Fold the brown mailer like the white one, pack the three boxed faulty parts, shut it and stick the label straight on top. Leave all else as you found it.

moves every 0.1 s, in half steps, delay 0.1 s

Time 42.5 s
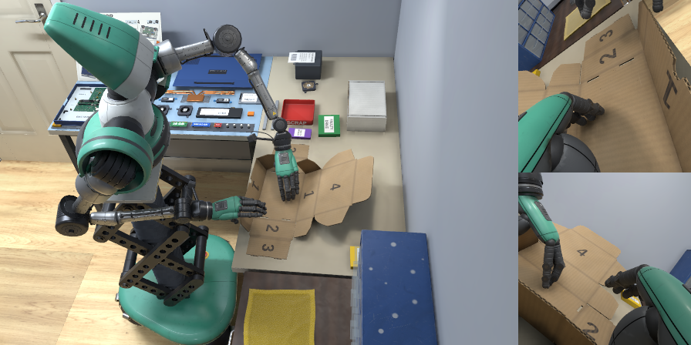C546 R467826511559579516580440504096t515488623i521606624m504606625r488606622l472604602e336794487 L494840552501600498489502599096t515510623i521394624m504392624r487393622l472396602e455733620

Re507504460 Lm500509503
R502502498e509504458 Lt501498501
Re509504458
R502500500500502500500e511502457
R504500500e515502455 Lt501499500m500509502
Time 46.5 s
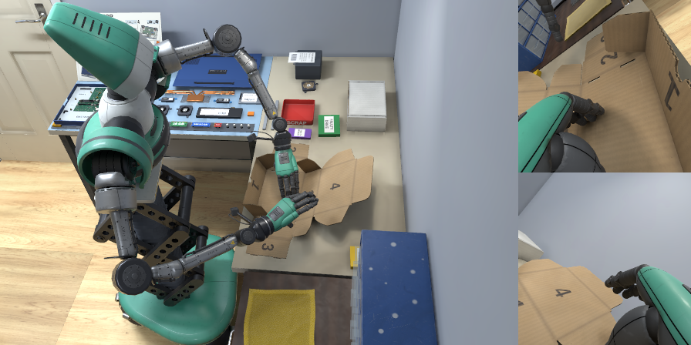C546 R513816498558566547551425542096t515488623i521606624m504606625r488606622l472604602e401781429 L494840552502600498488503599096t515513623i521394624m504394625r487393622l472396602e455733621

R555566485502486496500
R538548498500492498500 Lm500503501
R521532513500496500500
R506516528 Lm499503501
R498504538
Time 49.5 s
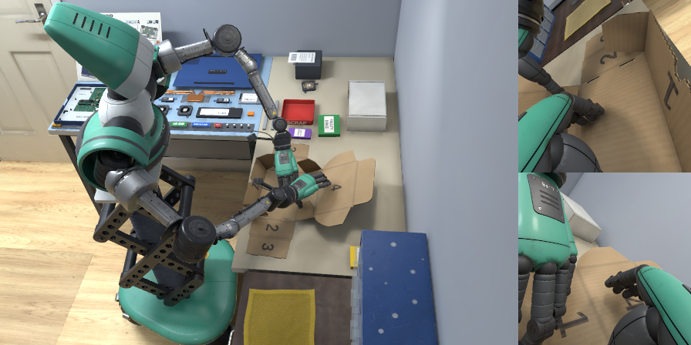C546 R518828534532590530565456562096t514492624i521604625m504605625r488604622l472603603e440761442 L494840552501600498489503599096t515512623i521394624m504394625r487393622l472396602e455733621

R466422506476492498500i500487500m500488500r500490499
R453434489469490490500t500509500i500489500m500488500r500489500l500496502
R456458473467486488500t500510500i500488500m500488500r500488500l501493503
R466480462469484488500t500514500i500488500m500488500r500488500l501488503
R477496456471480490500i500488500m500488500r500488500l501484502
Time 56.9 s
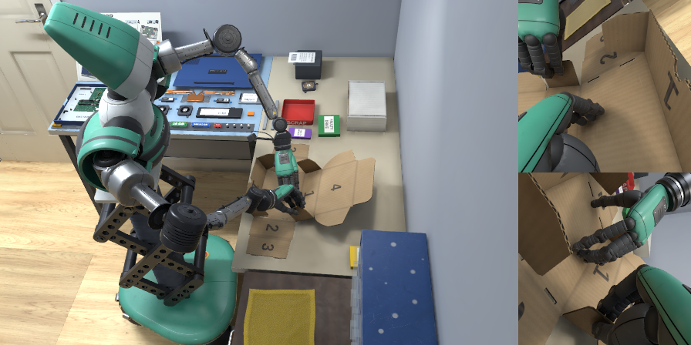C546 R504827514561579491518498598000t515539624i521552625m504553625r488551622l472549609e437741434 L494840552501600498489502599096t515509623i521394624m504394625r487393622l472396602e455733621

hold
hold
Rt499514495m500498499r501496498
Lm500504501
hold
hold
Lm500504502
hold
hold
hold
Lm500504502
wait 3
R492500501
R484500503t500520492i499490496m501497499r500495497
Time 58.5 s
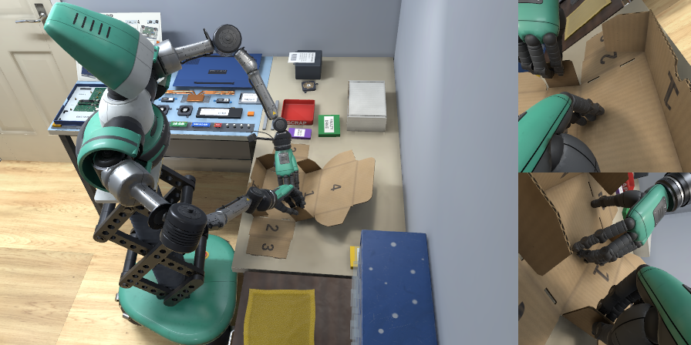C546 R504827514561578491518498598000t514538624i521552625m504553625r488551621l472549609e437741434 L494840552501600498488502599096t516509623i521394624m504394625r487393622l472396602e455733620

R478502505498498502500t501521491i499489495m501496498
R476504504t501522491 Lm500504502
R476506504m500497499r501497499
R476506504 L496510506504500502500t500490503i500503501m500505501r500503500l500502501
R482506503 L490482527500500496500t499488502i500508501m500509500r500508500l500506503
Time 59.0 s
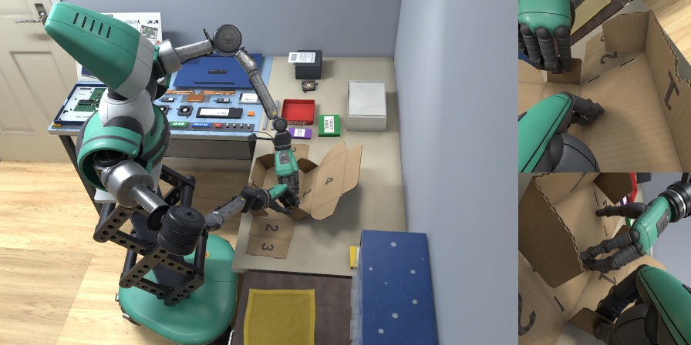C546 R498827515561578490517499599000t513539624i521552625m504552625r488551621l472549609e435742433 L494840553501600498489502599096t515507624i521396625m504394626r488395622l472397603e455733621

R488504501500500500500t503522491 L485452549493498488500t500486502i500511501m500513500r500512500l500508504
R492504501 L483428555485498479500t500488500i500513500m500511499r500512500
R492506503 L479426549483498477500t500491500i500511500m500512500r500512500l500504502
R492506501 L476434535482500475500t500492499i500512500m500512500r500512500l501507503
R492508499500500500500 L475440520480498473500t500491500i500512500m500512500r500512500l501512503
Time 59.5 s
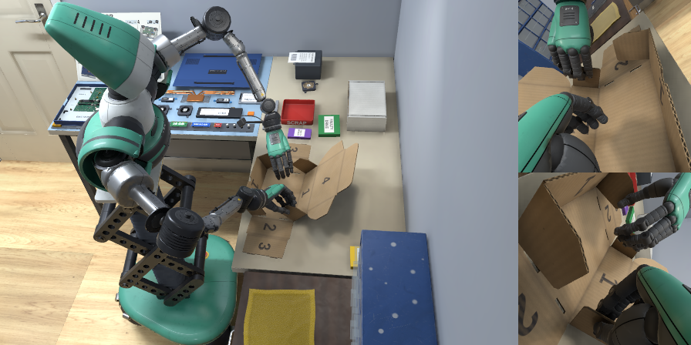C546 R497828516562578490517499599000t513539624i521552625m504552625r488551621l472549609e435743432 L490825563519597486489516598062t515490625i521413625m504413625r488412622l472405607e441727643

L475444516480498471500t500491500i500512500m500512500r500512500l501516502
R492508499498500500500 L475450516482500471500t500491500i500512500m500512500r500512500l500513501
R488512501 L475474518492502471500t500492500i500505500m500507500r500506500l500510500
R482518503498500500500t504521491 L475498520504502472500t500498500i500505500m500505500r500505500l500504500
R482520503498500500500 L475512520512504471500t500497500m500503500r500503500l500503500
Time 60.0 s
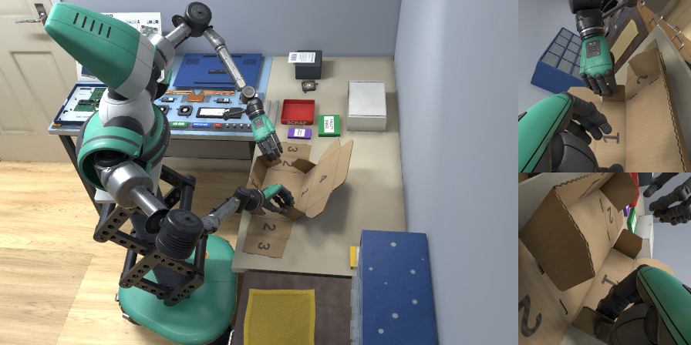C546 R495829516564577490517499599000t513539624i520552625m504552625r488551621l472549609e434745432 L484815568543587477495528596037t515478625i521427625m504427625r488426622l473424610e423734659

R484522501496500498500 L475514520514504471500t500497499i500504499l500503500
R490522501494498498500 L475514520514502471500t501487497i500508498m500504499
R492522501494498500500t506521492i499487495m500496498 L475514522514502471500t500497500i500502500m500501500
R494522502492498499500 L475514522514504471500t500502501i500498501
R494524500492500497500 L475516520514504471500
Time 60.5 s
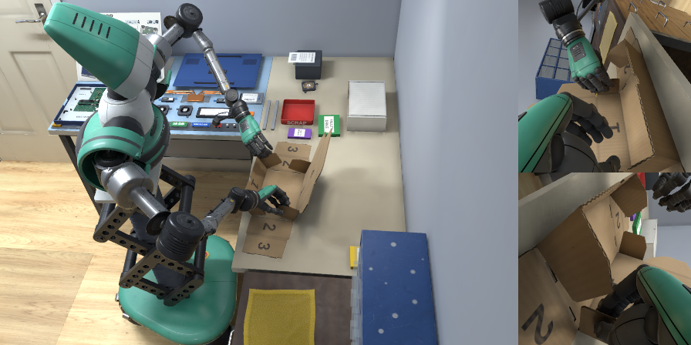C546 R492831517566574487515503599000t513540624i520553626m504552625r488551621l472549609e435747433 L478818573565575486504516599027t515473624i521432625m504431625r488429622l473427610e414738664

R496524498492500497500 L477516521514504471500
R498524498494500498500 L479514519514502473500e453528517
R502520496496500500500 L487508511509502483500
hold
Ri500485494
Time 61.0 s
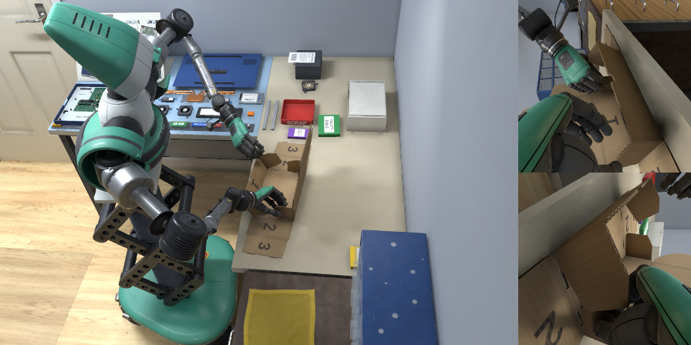C546 R491834518568571485515507599000t515541624i519554626m504552625r488550621l472549609e436749434 L474820577578562490508506600031t515476625i521430626m504430625r488429622l473427610e406743667

hold
hold
L500500500
Rt504524489i501483492m500495498 L514512501500502500500t500494500i500506500m500505500r500505500l500504500
Ri501482492 L538534498498506498500
Rt505525489r500498499 L554546495498506498500t500494500i500506500m500505500r500505500l500504500
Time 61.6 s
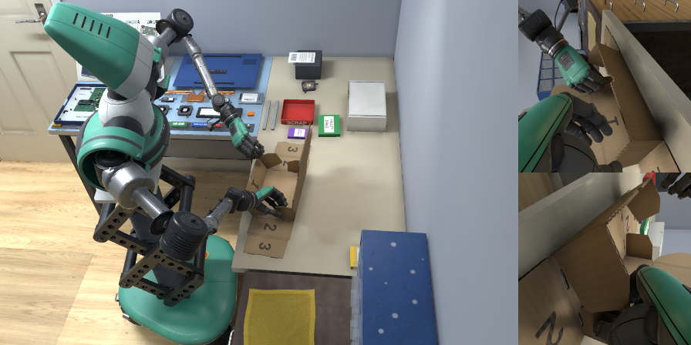C546 R491834518568572485515507599000t514541624i517553625m504552625r488550621l472549609e436749434 L475821577578562490509506599027t515474625i521432626m504432625r488431622l473429610e408745666

L553544493t500495500i500506500m500505500r500505500l500505500
Rt502525488i495484492 L540530495t500495500i500506500m500505500r500505500l500505500
Rt500526488i493485493r500499500 L522518497t500495500i500506500m500505500r500505500l500506500
Lt500495500i500506500m500505500r500505500l500506500
Ri498482492r500498499 Lt500495500i500506500m500505500r500505500l500506500
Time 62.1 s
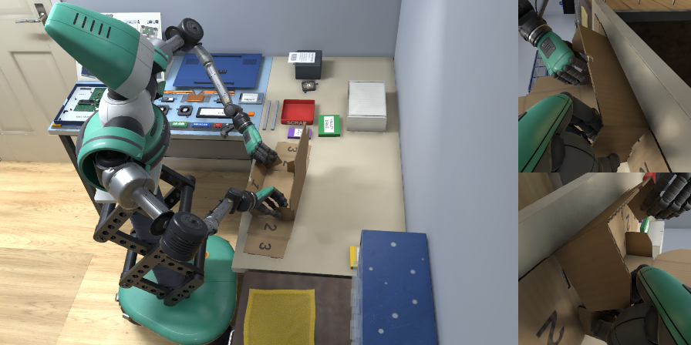C546 R491834518568572485515507599000t515541624i520554626m504552625r488551621l472549609e436749434 L485830576578562487511506599009t515465625i521442626m504441625r488439622l472438610e414751663

Lt500495500i500506500m500505500r500505500l500506500
L502500498t500495500i500506500m500505500r500505500l500506500
Rt504524489i502481491m501494497 Li500503500m500505500r500505500l500506500
Lt500493498i500505498m500501499r500508500l500507499
R502506496498500500500 L498502496504506502500t501483493i499511496m500503498
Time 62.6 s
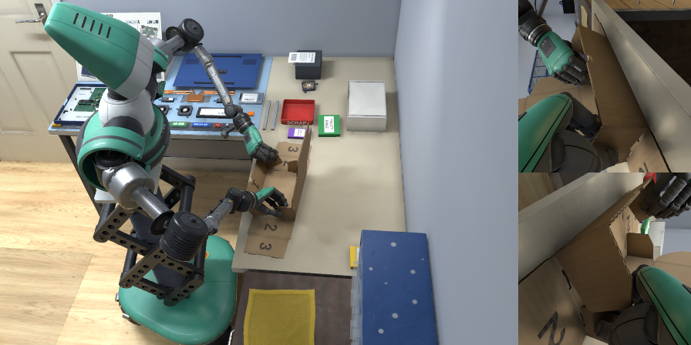C546 R491834518568572485515507599000t514541623i517554625m504553625r487551621l472549609e436749434 L485829576578562487511506599000t515462625i521447627m504447626r488446622l472446610e414751663

R500508496498498498500 L495502488511516509500t503473487i498515493m500505496
R500508496498496496500 L491502481517524513500t504470486i498516493m500506497r501505498
R498510496500496496500 L489502481519526515500i499517492r501507497l500501500
R498510498500494498500 L491502485515518517500
R496508498500492498500 L493504490509504523500
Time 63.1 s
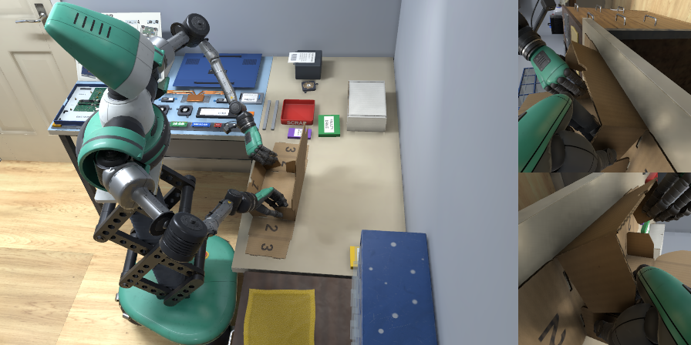C546 R491835517570570487512507599000t513541623i517554625m504552625r487550621l472549609e435750433 L483830572569571483528496596000t514461625i520448626m504448624r487450623l472451609e424741659

R498508498500492500500 L495506492506494526500i500516493
R496508498500492502500e500494498 L494508494504490528500
R498508496500492502500i502480491r500499500e502492500 L498510494504492528500
L504510494502494530500
L506512496502496530500
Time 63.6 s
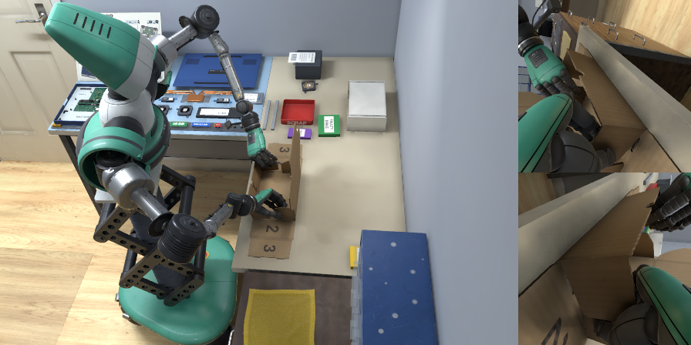C546 R491835517572569491505507600000t514541624i521554626m504552625r487550621l472549609e434749433 L482832571551586489523498597000t514461624i517448625m504448624r487450623l472451609e434732651

R496508498498498502500t503524489i499481492 L510512497502498530500
L506512496500498524500
R498508500500498502500 L502508496499498514500
Ri502479490 L498504498
hold
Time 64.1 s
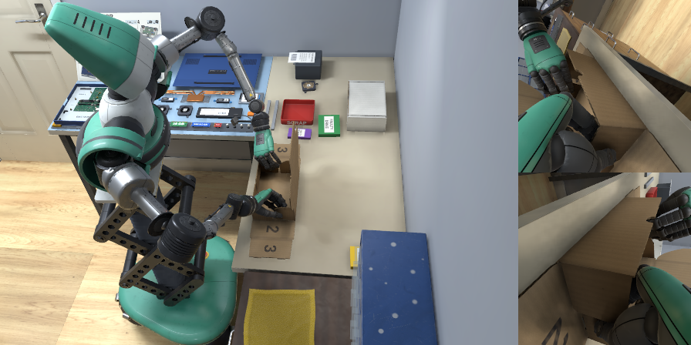C546 R491836518572569492504507600000t513541623i516554626m504552625r487550621l472549609e434749433 L484834571536593491522501597000t513461624i517448625m504448624r486450623l472451609e438732648

hold
R498508498i500481491
Lt506470485i503518492m500504498r502507497
R496512496499500490500t504526488i499480491m500494497 L500506500t506469485
R494514496498502476500i501478490 L502508500
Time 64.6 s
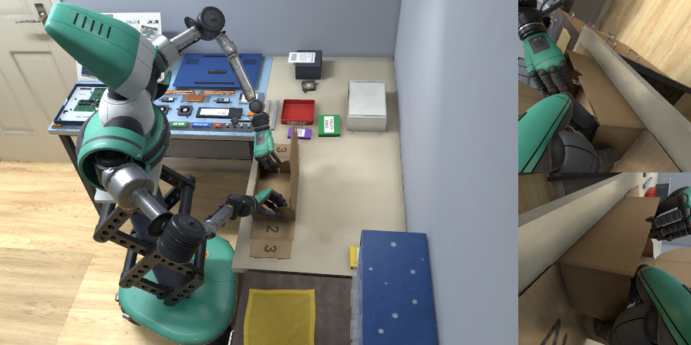C546 R491835517572569492504507600000t513541623i518554626m504552625r487550621l472549609e433751432 L483834571536593491522501597000t514460624i517448625m504448624r487450623l472451609e438732648

R494514494498502474500 L502510500
R494512496499500484500i499480490m501493496r501498499
R496512496499500490500
R496514498499498490500
hold
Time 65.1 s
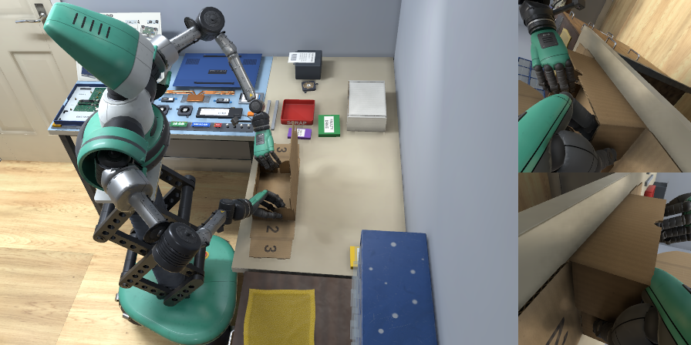C546 R491835517582556491506506600000t515541624i520553626m504552625r488551621l472549609e430757431 L483834571536593491522501597000t514460624i518448626m504448624r487450623l472451609e438733648

Rt504528486i499483492r500497499
R494514496496500494500
hold
R494516498 Lm501503499r502508496
Ri493485493r501497499
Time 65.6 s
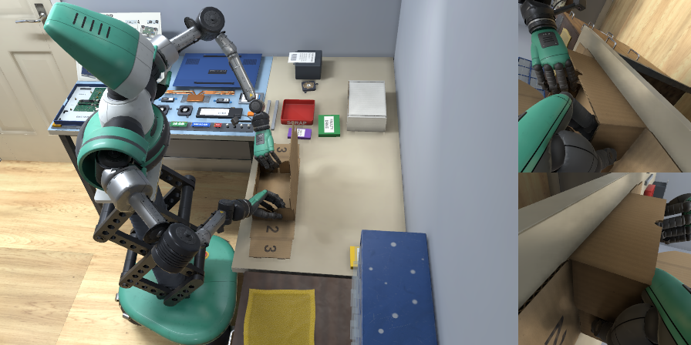C546 R491835517583555491506507600000t517540624i527552625m504551624r487550621l472549609e430757431 L483834571536593491522501597000t514460624i518448626m504448624r487450623l472451609e438733648

Lt503479492i502513495m500502500r501505497
L500508500t501495498i501503499m500501499r500501500
L500506500t500501500i499499500m499499500r500499500l500499500
L500506500t500501500i498499500r500498500l500498500
L498490500498496502500t500501500i499498500m500498500r500497500l500497500
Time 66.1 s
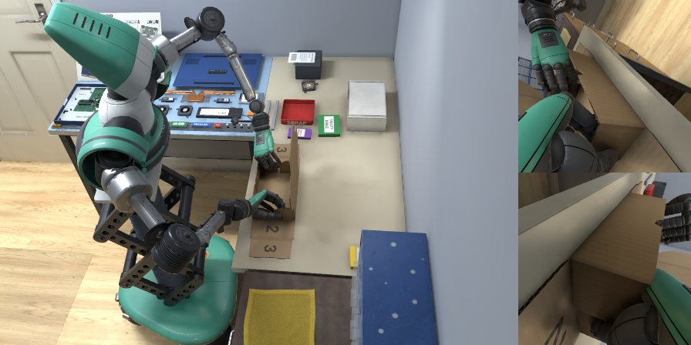C546 R491835517584554491506506600000t517539624i528551625m504551624r488549621l472549609e429757431 L483834571536593491522501597001t514463625i518446626m504447624r487449623l472450609e438733648

L488450505494486508500t500502500i499498500m500497500r500497500l500497500
L479420513489478511500t500506500i499491500m500493500r500492500l500493500
L479420519487478513500t500511499i501485500m500487500r500485499l500486500e443468541
L486442527487482515500t501515500i502482500m500486501r500481499l500481501e439502546
L501470550485484519500t501517500i503483500m500485501r501481499l500478501e430540556
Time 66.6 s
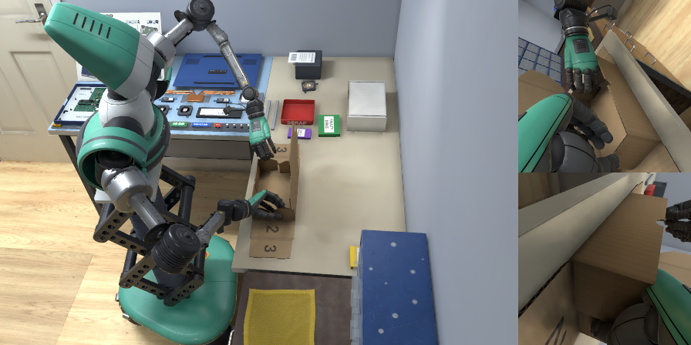C546 R491835517584554491506507600000t517539624i528552625m504551624r488549621l472549609e430758431 L479819575529595487507511599024t514472624i519432626m504435624r487434622l472436609e427726656

Re496510500 L511486575483486521500t501518500i502484499m500483501r501481500l499481501e425562551
L514496595478486525500t500513500i501489499m500485500l501487500e425566543
L516494603476484527500r500492500l501492499e436552530
L515496605476484529500l501495499e461536516
R494516496502498500500 L518496601476484527500
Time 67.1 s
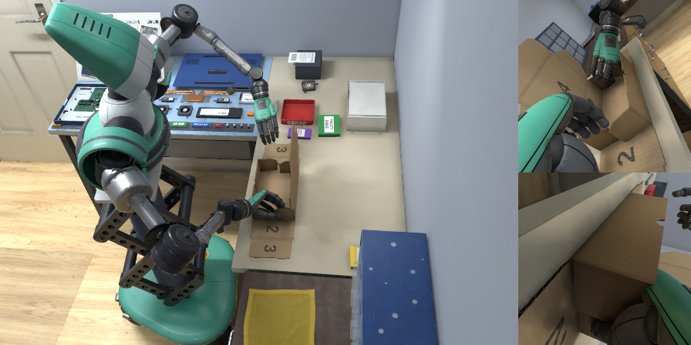C546 R491835517584554491506507600000t517539624i528552625m504551624r488549621l472549609e429758431 L481816600509595470487531594060t515491625i520416625m504416625r488415622l472414609e410740666

R494516494510498499500 L524504590479488523500
R495514492518500497500 L527512578481492517500
R495514490522498495500 L530516570483494513500
R495514488524498496500 L526520564485494511500
R495514488524498496500 L521534555490496507500
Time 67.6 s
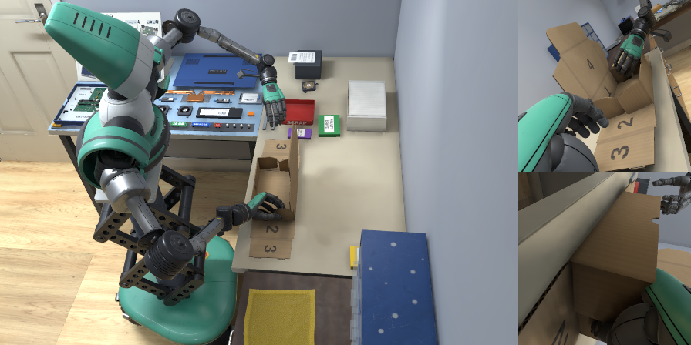C546 R491835516585553499507491599000t516539624i528551625m504551624r488550622l472549609e423762428 L487819618500590455476543587060t515491625i520416625m504416625r488415622l472413609e415744664

R495516490522498495500 L513540541
L507528522498500502500
L504510506500500500500
hold
hold
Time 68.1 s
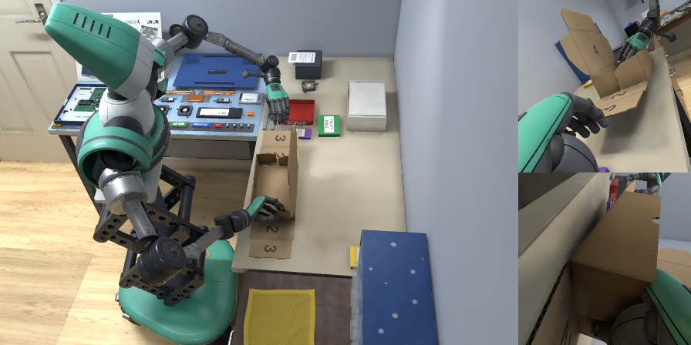C546 R491835515585552504507481598000t516539624i528551625m504551624r488550622l472549609e419764426 L488824623499588453475545586060t515491625i520416625m504416625r488415622l472413609e419747661

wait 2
L500498498
hold
L500500500
hold
L500500500
Rt503531484 L500500498
Rt503534482i492484492m500493496r501496498 L499510486
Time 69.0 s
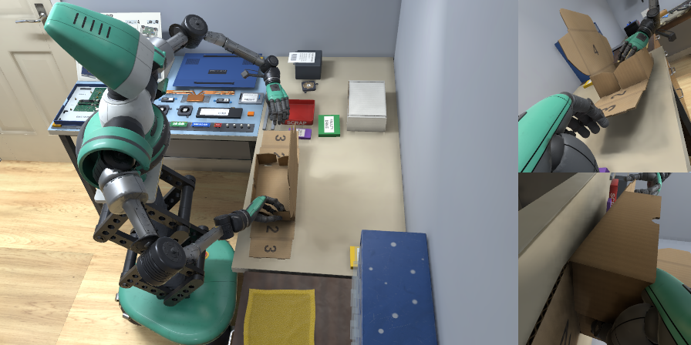C546 R491835515585553504507481598000t516539624i528551625m504551624r488550622l472549609e419764426 L488824623499588453475545586060t515491625i520416625m504416625r488415622l472413609e419747662

L496524470
Ri493482491 L495526456
Rt505532483i497479490m501491495 L497516452
R498512500492498496500 L497504446
R498514504480500497500e521494511 L494498437i501496500
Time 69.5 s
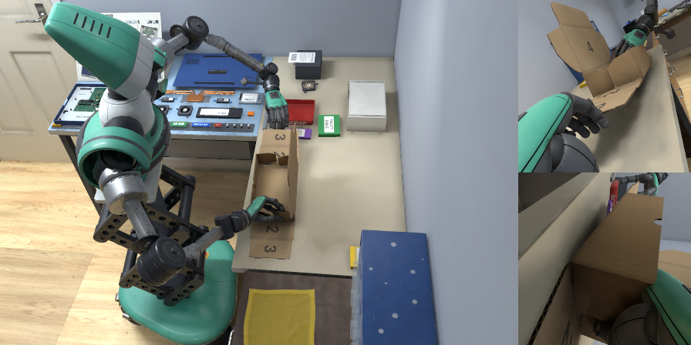C546 R490835515584553505506482598000t515541623i522553626m503552625r488551622l472549609e420763426 L487828615499588453475545586058t515491625i520420625m504417625r488415622l472413609e419748661

R500514504474500498500 L494490433496502496500i502495501
R500514504472498498500 L496484436493504492500i502494501
R500510502479498491500 L498486444487510489500
R502504500487500481500 L501490452479516485500
R504504498495500482500 L502496468481514487500
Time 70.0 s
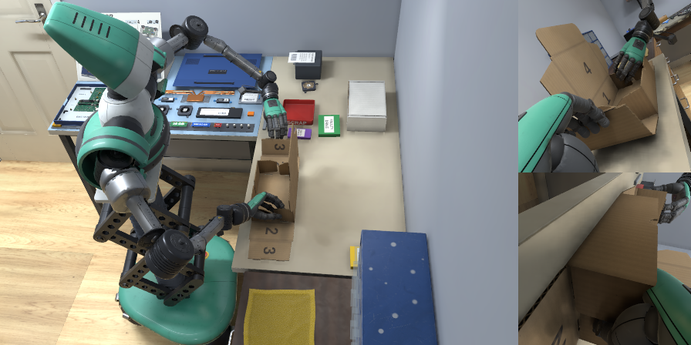C546 R491835516586551494506501600000t516541623i522553626m503552625r488551622l472549609e425760429 L486825599502583445484555582060t515491625i522416626m504416625r488415622l472413609e421750660

R502506498497500486500 L503498484i500497499
Rt503531484i497480490r500496498
L500500498
Lt500499500i500499500m500501500r500501500l500501500e502494500
Ri498478489 L502508498490504497500i500501500r500504500l500504500
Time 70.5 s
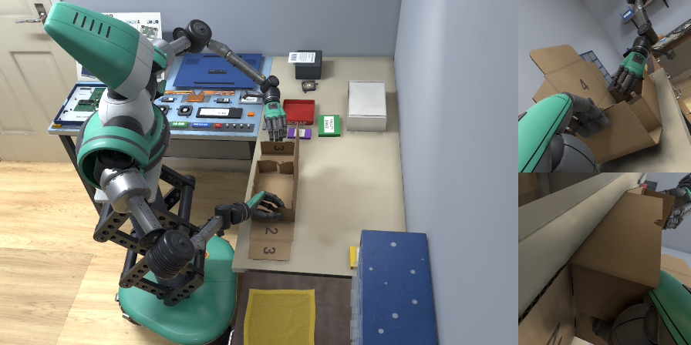C546 R491834517587548494506502600000t515541623i521554626m503552625r487551622l472549609e425761429 L486825597503581441488559580060t515491625i521415625m504416625r488415622l472413609e422751659

L504520496476510494500t501488499i499507500m500503500
L505526488468510492500t502475496i499513499m500507499
L505524478468510492500t503464491i499519497m501511498
R500510496 L506518466474508492500t499506501i500497501m500500501
Rt502530484i498479490r500497499 L505514454480506495500
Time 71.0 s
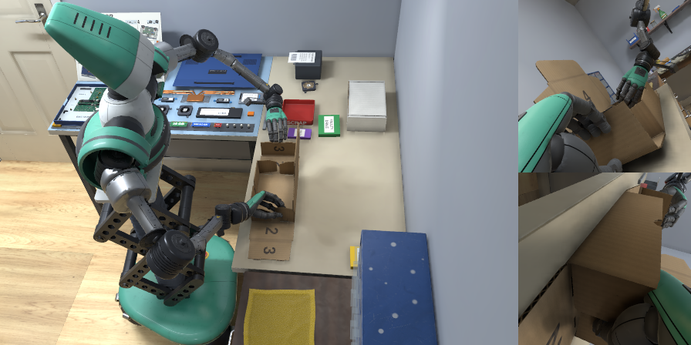C546 R491834517587549494506502600000t515541623i521554626m503552625r487551622l472549609e425761429 L487829593502565424499576565019t517463620i520432624m504426624r488419622l472417609e429762651

L503508452484504495500i501488502m500493502
L503502458488502497500i501492500m500498500
L500494464i501494500
L500480466t501500500i500497500m500502500r500502500l500501500
L497470458504500498500t501503500i500493500m500496500r500496500l500497500
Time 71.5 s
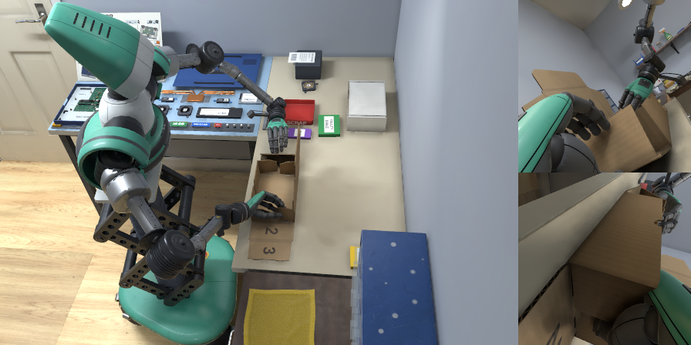C546 R491834516587549494506502600000t515541623i521554626m503552625r487550622l472549609e425761429 L488828583502558419501581558056t514489625i521418625m504420625r488419622l472417609e431765648

L495466448510502499500t502502500i500493500r500496500e501464516
L494474437518500497500
L492488435524498494500t502498500i500499500l500498500
Rt501530485i498478489 L493496447531494488500t500496500i500502500m500501500r500502500l500502500
L497500460533494484500t500487499i500507500m500504499r500505500l500504500
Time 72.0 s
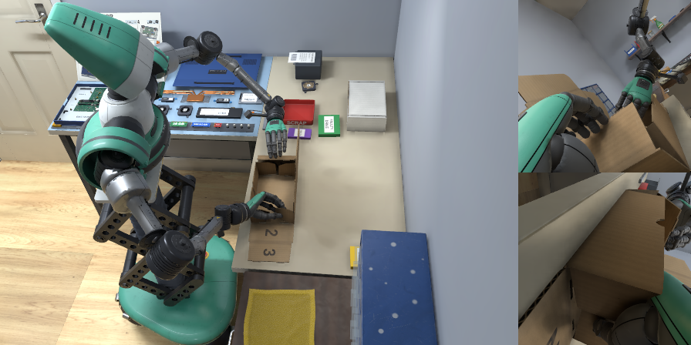C546 R491835516587548494506502600000t515541623i521554626m503552625r487550622l472549609e425761429 L486823571505570428504572570065t515493624i521412625m504415625r488415622l472413609e430756652

L500504470533492482500t501478498i499511500m500507499
Ri497480491 L503508480533492480500
L507508486531492480500t500489499i500507499m500505500l500501500
L507510488531492480500t499499500m500505500r500506500l500506500
Rt500529485i498478490 L509512489531492480500t499500500i500504499m500505500r500509500l500509500
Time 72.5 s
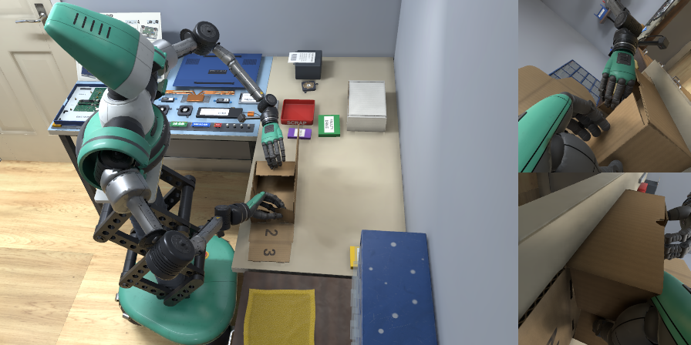C546 R491834516588548494506502600000t515541623i521554626m503552625r487550622l472549609e425761429 L487825566523585452508547588039t517476623i521422625m504423625r488420622l472418609e430748655

L509514489531492480500t499501500i500502500
L509514489531492480500t500501501r500505500l500505500
Ri498478489m502492496 L511514491533492480500t500499501m500501501
L514522501533494478500t500495499i500502500m500502500
L521534513531496478500t500494499i500503500r500502500l500502500
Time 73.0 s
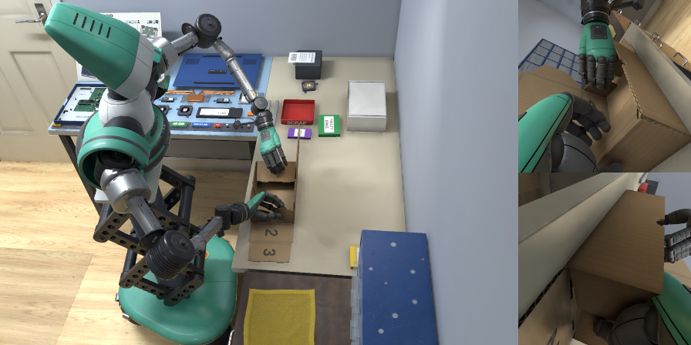C546 R491834516588548493506502600000t515541623i522554626m504552625r487550622l472549609e425761429 L490828564541589480507519598038t516479624i521424625m504427625r488429622l472428609e436738650

Ri497481491m500492495r500498499 L525542522529498478500i500505500m500503500
L528544526529498478500i500505500r500502500
L521532521523498485500t500499500i500505500m500503500r500502500l501502500
Rt500529485i498478489 L511516513512498493500t500498500i500505500
R500500500500500500500 L500500500498500502500t500496499i500507499m500505499
